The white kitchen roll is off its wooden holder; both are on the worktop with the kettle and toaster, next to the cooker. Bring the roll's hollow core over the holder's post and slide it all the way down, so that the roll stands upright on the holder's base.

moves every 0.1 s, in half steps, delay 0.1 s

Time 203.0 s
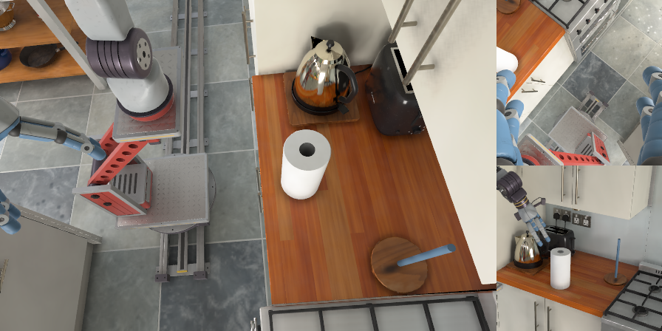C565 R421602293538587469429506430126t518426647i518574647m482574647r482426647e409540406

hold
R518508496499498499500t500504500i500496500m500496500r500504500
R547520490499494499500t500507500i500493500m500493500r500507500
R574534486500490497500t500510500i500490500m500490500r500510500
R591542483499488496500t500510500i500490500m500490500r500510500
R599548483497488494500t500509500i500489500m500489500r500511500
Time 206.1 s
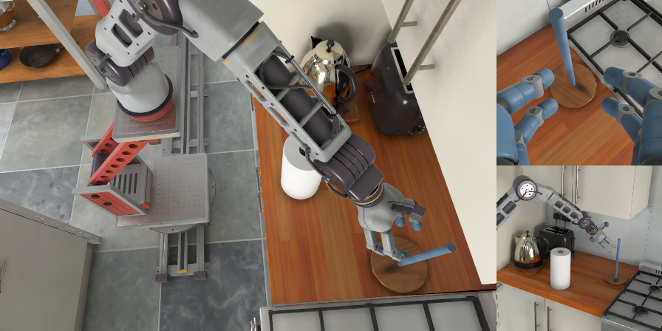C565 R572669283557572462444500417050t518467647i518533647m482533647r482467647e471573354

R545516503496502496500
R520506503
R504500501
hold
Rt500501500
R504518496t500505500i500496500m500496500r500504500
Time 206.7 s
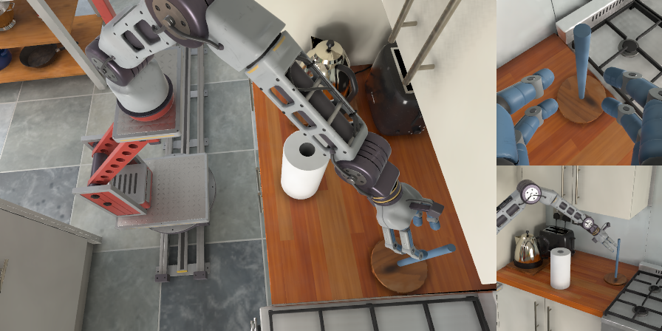C565 R578671283558571460443500418050t518467647i518533647m482533647r482467647e475577354

R511546489501500501500i500495500m500495500r500505500
R518572482503500503500t500501500i500499500m500499500r500501500
R523580480503500503500t500505499i500494499m500494499r500506499
R521582482t500503500i500498500m500498500r500502500
R520578483501500501500t500506500i500495500m500495500r500505500
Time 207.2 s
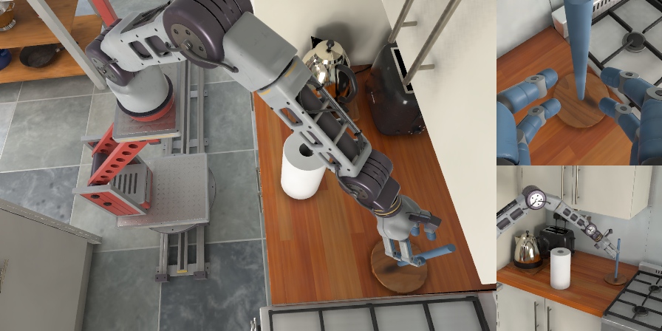C565 R581684280557572461443500418043t518471647i518530646m482530646r482470646e481587349

R516570484t500507500i500494500m500494500r500506500
R516564487t500510500i500490500m500490500r500510500
R514558489500500500500t500511500i500489500m500489500r500511500
R513554490i500489500m500489500r500511500
R508538494t500505500i500495500m500495500r500505500
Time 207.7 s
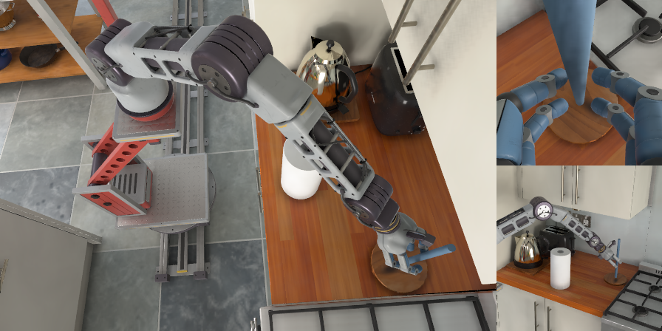C565 R586702276556573462443500418020t518483647i518519646m482519646r482481646e487601344

R504518499t500504500i500495500m500495500r500505500
Rt500503499i500498499m500498499r500502499
Rt500506497i500492497m500492497r500508497
Rt500501500i500498500m500498500r500502500
R486500506t500502500i500497500m500497500r500503500
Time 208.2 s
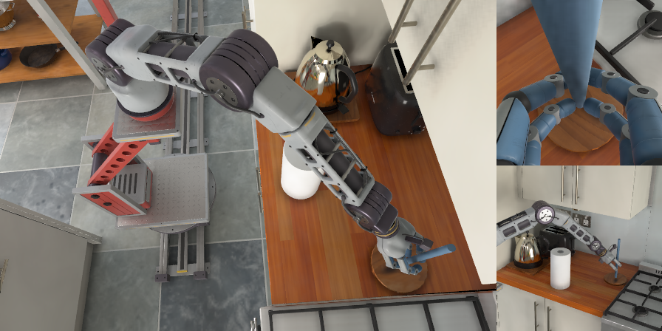C565 R587708275556573462443500418004t518491646i518511646m482511646r482489646e489606343

R466500511500502500500t500504499i500495498m500494498r500506498
R446500517i500493497m500493497r500507497
R436500524500502500500t500504499i500497499m500497499r500503499
R429500528500502500500t500502500m500498500r500502500
R428500527500502500500i500498500r500501500
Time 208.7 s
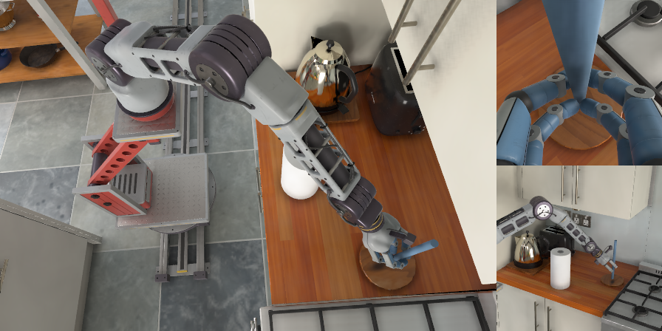C565 R577708279556573460442500419000t519492646i518508645m482508645r482492645e485598344

R429500525t500502499
R434500527501504501500t500502499i500499500m500499500r500499500
R442500524t500501500r500500499
R455500517500502500500t500500501i500500499m500501500r500501500
R472502508t500499500i500501500r500499500
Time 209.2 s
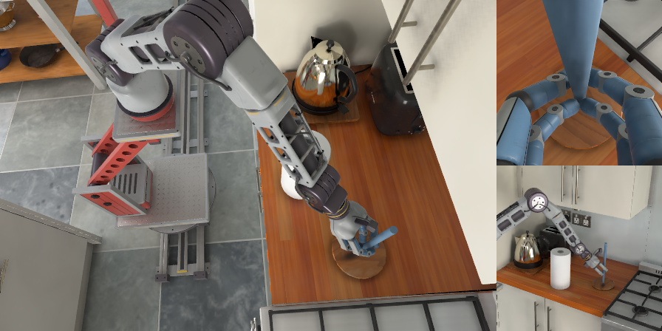C565 R559707286555573459440500420001t519492647i518509646m482508646r482492645e479587347

R487500504m500501500
Rt500499499i500502500m500502500r500498500
R500500500t500498500i500502500m500502500r500497501
Rt500494500i500506500m500506500r500494501
Rt500490500i500509500m500509500r500490501
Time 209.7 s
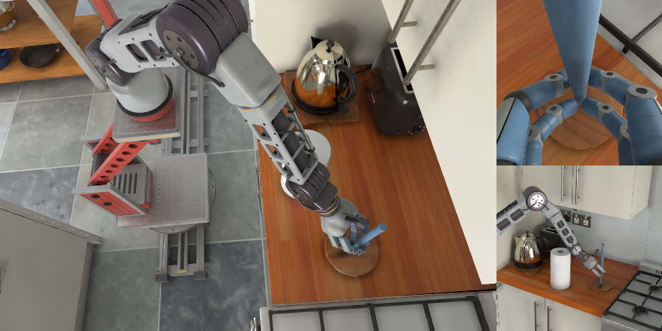C565 R556708287555573459440500420006t519489647i518511646m482510646r482490646e477585347

Rt500488500i500512501m500512501r500487501
Rt500488500i500513501m500514501r500486501
Ri500509501m500509501r500491501
Rt500496500i500504500r500495500
Rm500502500
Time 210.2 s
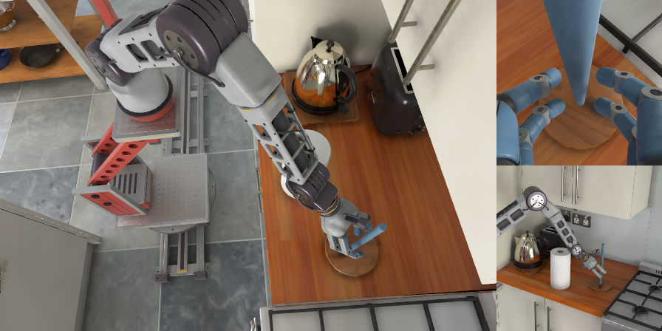C565 R556707287555573459440500420036t519474647i518526647m482525647r482474647e477585347

R497494503t500499500i500501500m500502500r500498500
R483474514t500496500i500505500m500505500r500495500
R466450528t500492500i500508500m500508500r500492500
R456426541t500490500i500511500m500510500r500490500
R456416547500498500500t500489500i500512500m500512500r500489500
R460408551t500489500i500512500m500512500r500488500
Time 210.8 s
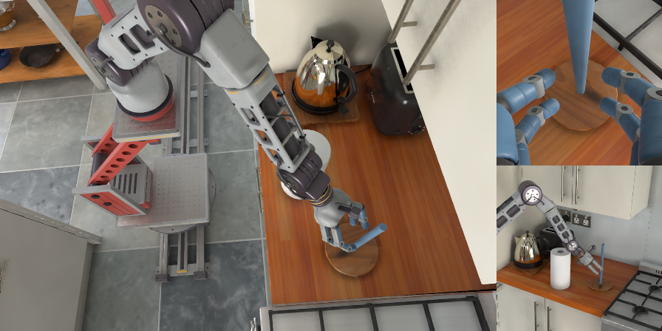C565 R549696294555573459440500420053t519465647i518534647m482534647r482466647e468571354

R466408554500496500500t500489500i500512500m500512500r500488500
R470408558500494500500t500488500i500512500m500512500r500488500
R470412561500494500500t500488500i500512500m500512500r500488500
R463424571500494500500t500488500i500512500m500512500r500488500
R453442581500492500500t500489499i500512499m500512499r500488499
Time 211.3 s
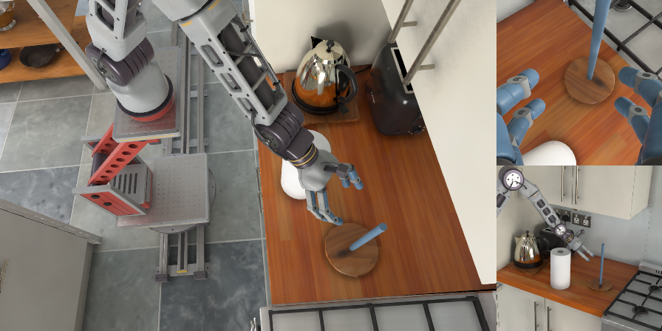C565 R541674307557572461443500418085t519449647i518550647m482550647r482450647e455556367

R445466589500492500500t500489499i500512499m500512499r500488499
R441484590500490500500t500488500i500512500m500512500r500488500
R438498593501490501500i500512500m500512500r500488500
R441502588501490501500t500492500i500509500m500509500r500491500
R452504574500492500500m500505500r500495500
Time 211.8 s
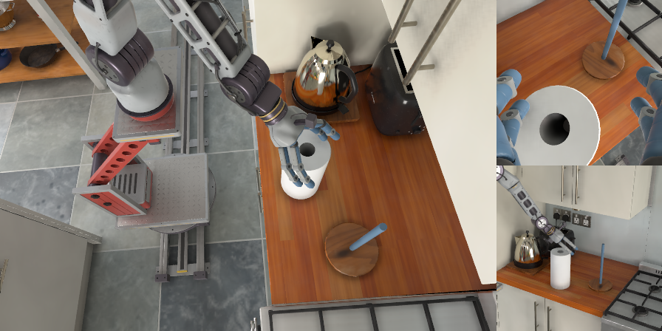C565 R526665330560572465450500414122t519431647i518569647m482569647r482431647e438546382

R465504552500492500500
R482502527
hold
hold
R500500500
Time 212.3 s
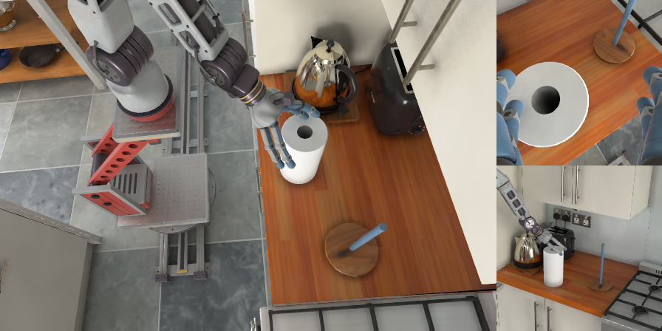C565 R518666342561572468454500411126t519426646i518574647m482574647r482426647e431543387

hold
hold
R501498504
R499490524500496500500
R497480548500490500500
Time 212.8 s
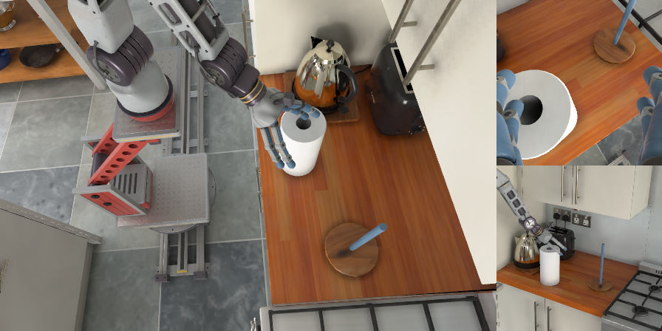C565 R518666343561572468454500411126t519426646i518574647m482574647r482426647e430543388

R496476569501484501500
R497480579501482501500
R497498565501486499500
R500518542501492499500
R501520518500496500500
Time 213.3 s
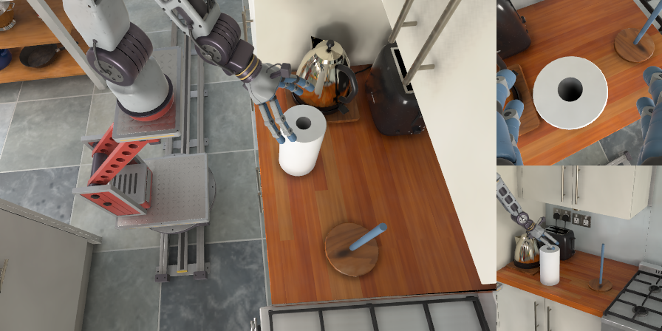C565 R517662359565572476465500406126t519426646i518574647m482574647r482426647e423541394

hold
R499500501
hold
hold
R510522496501500501500
R520544492503500503500
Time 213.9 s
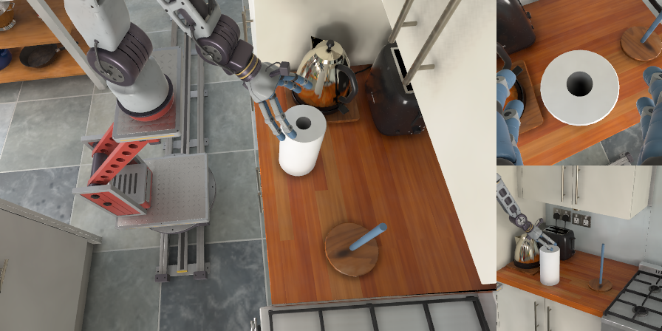C565 R517664361565572477467500406126t519426646i518574647m482574647r482426647e425541393

R523556492501500504500
R517552494501500504500
R514552494
R510552496t500503500i500498500m500498500r500502500
R504548499500498503500t500502501i500498501m500498501
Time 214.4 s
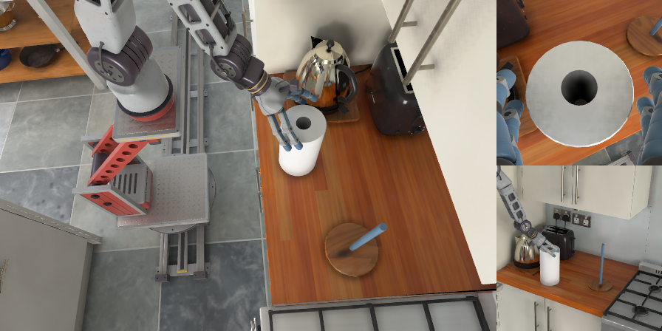C565 R522677359563575478467500406126t519426646i518574647m482574647r482426647e441546388

R504540499t500506502i500492503m500492503r500507503
R503524500t500501500i500499500m500499500r500501500
Ri500499500m500499500r500502500
Rt500504501i500491502m500494501r500507501
Rt500510503i500483505m500486504r500515504
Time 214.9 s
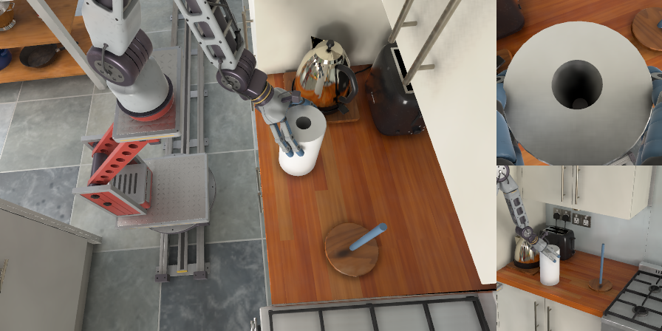C565 R523685359562575479467500405126t519430647i518572647m482570648r482431648e451550384

R500500500t500512503i500481505m500483504r500517504
Rt500511502i500483503m500486502r500515502
hold
Rt500509501i500488502
Ri500492501m500490501r500511501
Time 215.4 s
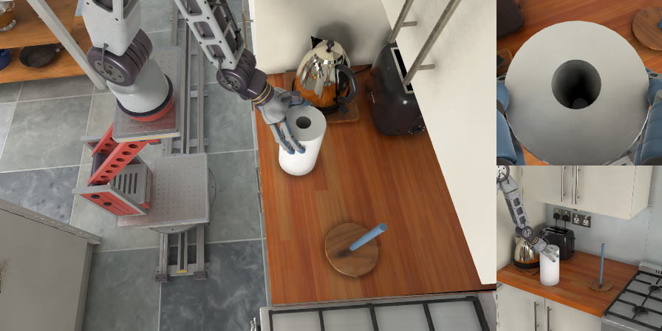C565 R523685359562575478467500405108t519437649i518561649m482560650r482440650e451550384

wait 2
Ri500496502
hold
Rr500509501
R500496500i500495501
R501470496500502500500
R504438487500504500500m500491502
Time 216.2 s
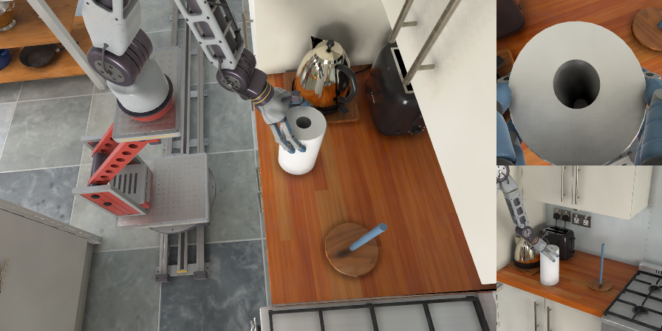C565 R523684359562575479467500406102t519440649i518558650m482558650r482443650e450550384

R510414470501506499500i500496501
R517406455501510499500
R521406442501514499500
R524412436500514497500
R524416431500514497500i500497500r500509501
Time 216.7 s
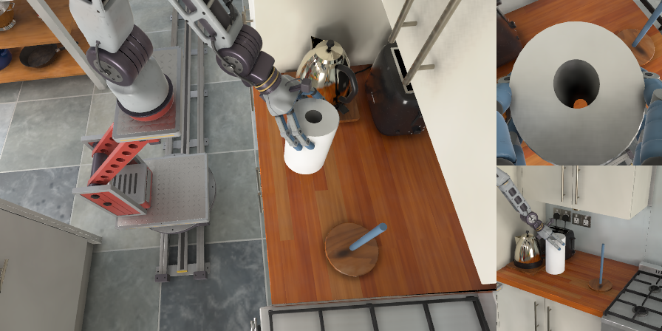C565 R527660347561575473458502409101t519440649i518557650m482557651r482444650e431543389

R524418431500514497500
R524418428501514496500
R524416428501512496500
R523414429500512497500i500499501
R525416429500512497500m500491501
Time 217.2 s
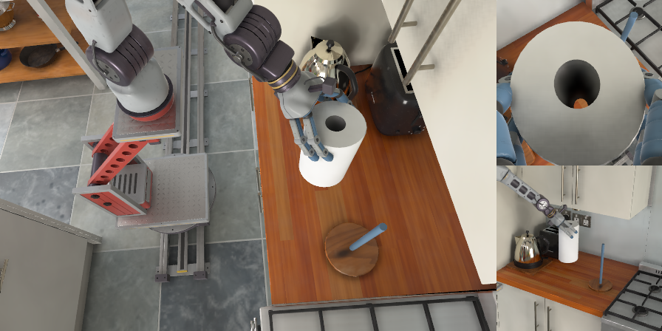C565 R534638328560573467448504415100t519440649i518556650m482557651r482444650e427542389

R525416429499512496500
R525416429499512496500i500497500
R524416431500512497500
R525418429500512497500
R527426428500510497500
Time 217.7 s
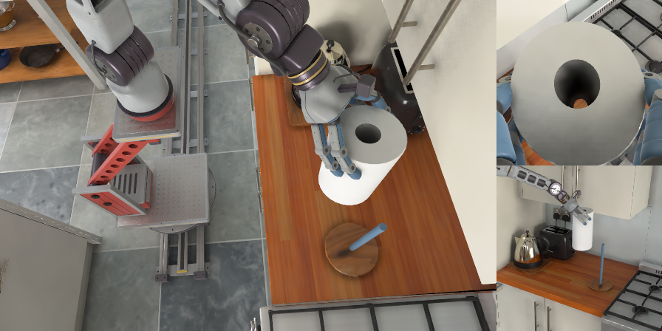C565 R541616309557572461439506421099t519441649i518556650m482557651r482444650e430543384

R530436425499510496500
R533460422500510497500
R533480422500508497500
R530504436499506499500
R520516458
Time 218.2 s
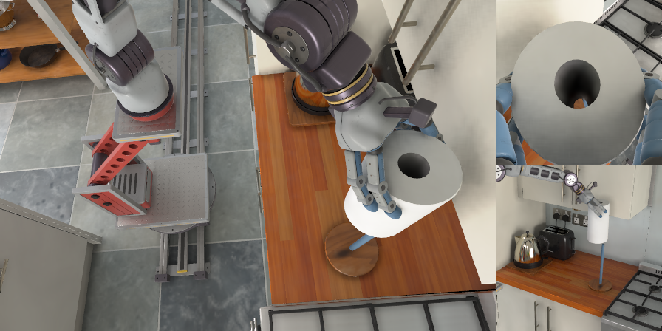C565 R548607291556571457434507425099t519441649i518556650m482557651r482444650e438547376

R511514480
Ri500499501
hold
hold
R500516500499502496500i500497500
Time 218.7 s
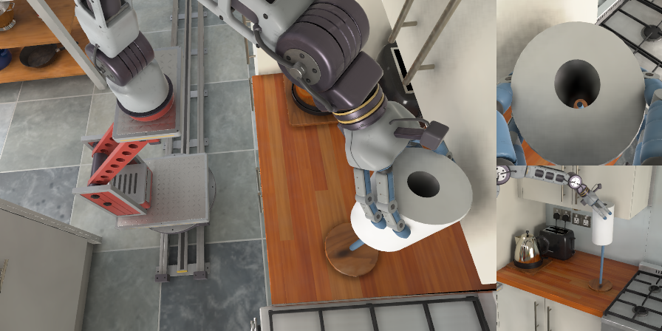C565 R550609287556571456433506426100t519441649i518557650m482557651r482444650e442549372

R501534499499504493500
R503546500500502494500
R504550501
R504558499i500499501
R507568499499498501500
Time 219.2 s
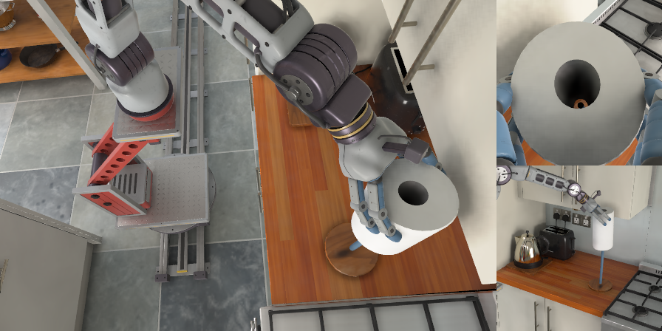C565 R551619287557569455433509427099t519441649i518556650m482557651r482445650e443550372

R511580500499496504500
R517592503499492510500
R521600501499488513500i500497500
R520600500499488513500
R513600499499492510500
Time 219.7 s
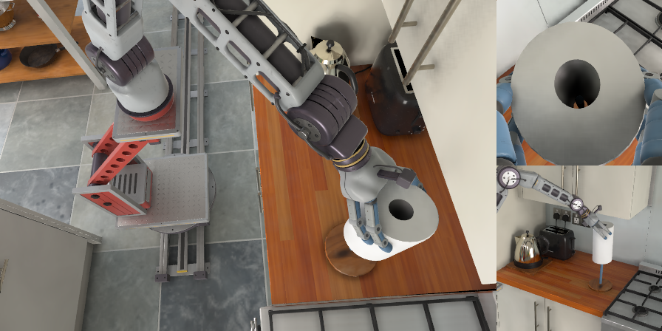C565 R555643287555572458437503422100t519441649i518557650m482557651r482445650e452555366

R506600500m500491501r500509501
R501598501
R500594500
R500582500
R501570499
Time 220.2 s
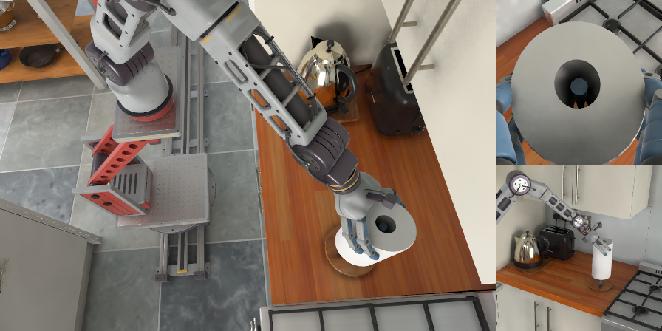C565 R556669287554574459439501421099t519441649i518556650m482557650r482445650e462564359

R510556496
R523546492500498500500
R547526484
R565508477500496500500
R576500472m500490502
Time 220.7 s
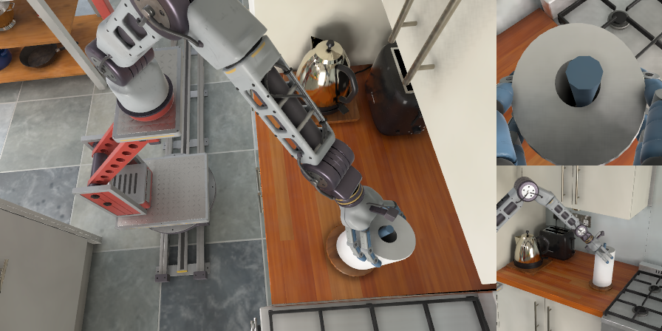C565 R565680284554574460440500420098t519442649i518556650m482557650r482445650e472575353

R578498473500496500500t500502501i500498501
R578498473
R575498473499498499500m500490501
R566498476499498499500
R552498482
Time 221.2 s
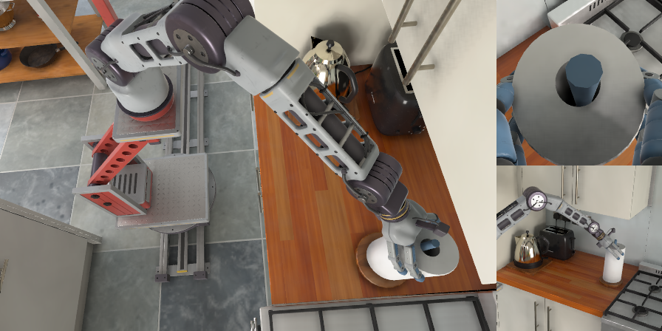C565 R583681277555574461442500418099t519441649i518557650m482556651r482445650e480586349

R523500492500498497500m500491501
R499504501
R489504503
R494508503
hold
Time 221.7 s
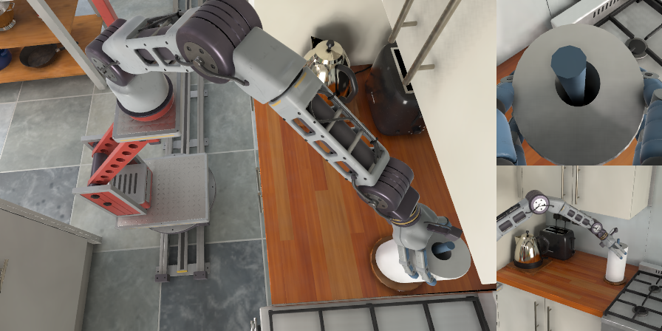C565 R587681276556574462443501418099t519441649i518556650m482556651r482445650e483591348

hold
hold
R500506500500500503500t500501500i500499500m500496501r500505501
R499506501t500501500i500500501m500499500r500500501
R499504501t500499500i500501500m500501500r500499500
R497502500
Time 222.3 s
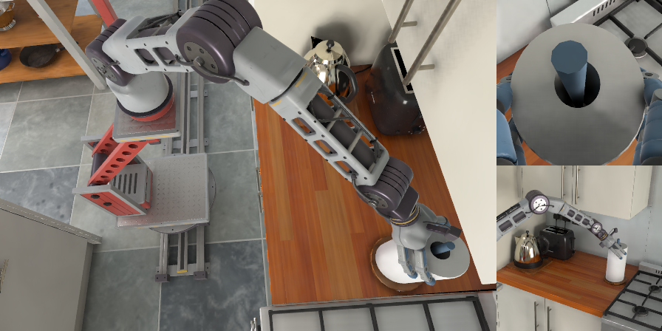C565 R587682276555574462443500418100t519441649i518557650m482557651r482444650e483591348

R497502500t500499500i500501500m500501500r500499500
R494498503t500499500m500501500
R480486514t500495500i500506501m500504501r500495501
R463468525t500490499i500511499m500510499r500490499
R452454534t500486497i500514496m500512497r500489497
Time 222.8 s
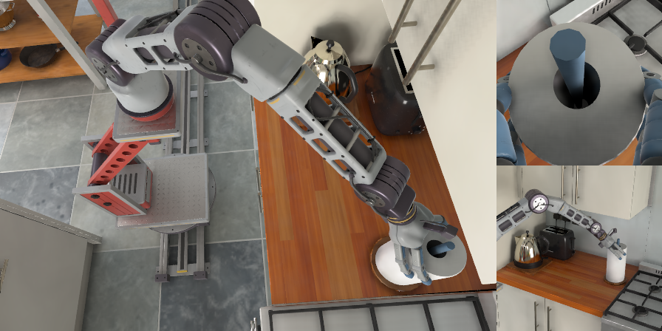C565 R585681277555574462443500418108t519437649i518561650m482560651r482440650e482589348

R448452535500500497500t500490497i500509496r500491497
R442446541t500496498m500506497r500493497
R438442542497500497500t500501500i500502499m500504498
R446448537
R462462527499500499500
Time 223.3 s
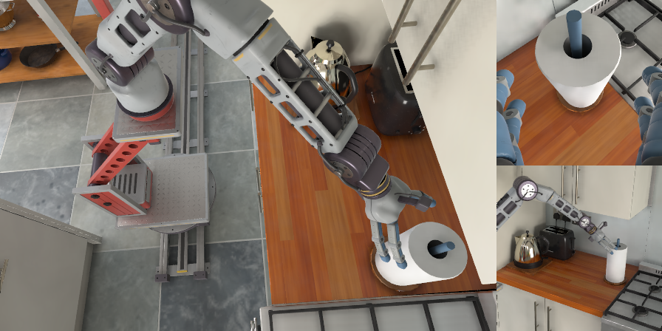C565 R570667287557572461443500418126t519425646i518573647m482572648r482428647e469570357

R480480514r500499500
hold
R500500500
hold
hold
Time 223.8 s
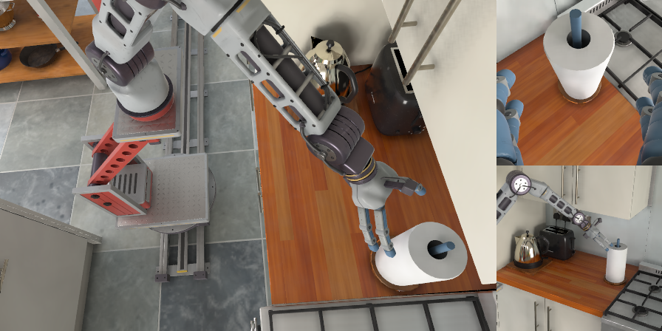C565 R565662291558572460443500418126t519426647i518574647m482573647r482426647e464565361

hold
hold
hold
hold
hold
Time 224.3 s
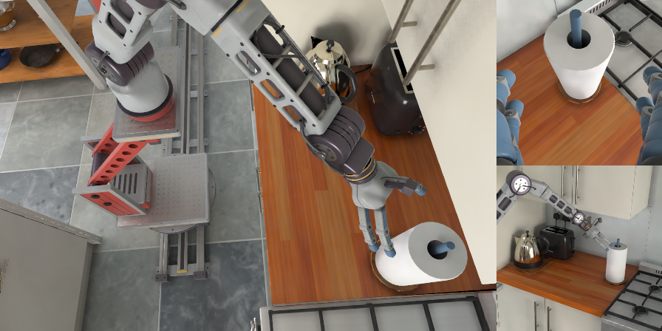C565 R565662291558572460443500418126t519426647i518574647m482573647r482426647e464565361

hold
hold
hold
hold
hold
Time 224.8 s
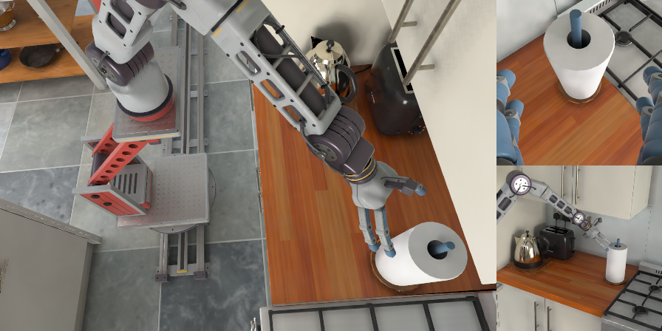C565 R565662291558572460443500418126t519426647i518574647m482573647r482426647e464565361

done
